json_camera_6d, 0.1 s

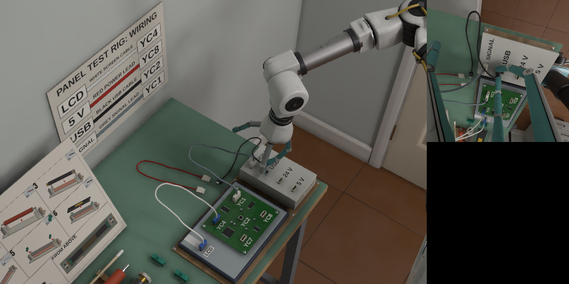R 137 65 1704, -13 62 78, 60 67 -43, 90, tips 0 -132 181, 8 -6 197, -10 7 200. Base. Camera 1437, 0 -63 -78
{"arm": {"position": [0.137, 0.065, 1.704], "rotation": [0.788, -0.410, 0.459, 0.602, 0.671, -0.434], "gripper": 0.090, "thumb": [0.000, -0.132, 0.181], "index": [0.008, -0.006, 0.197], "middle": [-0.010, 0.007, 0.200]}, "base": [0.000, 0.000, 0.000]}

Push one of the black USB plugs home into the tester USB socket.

{"arm": {"position": [0.137, 0.065, 1.704], "rotation": [0.822, -0.398, 0.409, 0.570, 0.574, -0.588], "gripper": 0.075, "thumb": [0.000, -0.131, 0.181], "index": [-0.006, -0.001, 0.193], "middle": [0.006, 0.002, 0.195]}, "base": [0.000, 0.000, 0.000]}
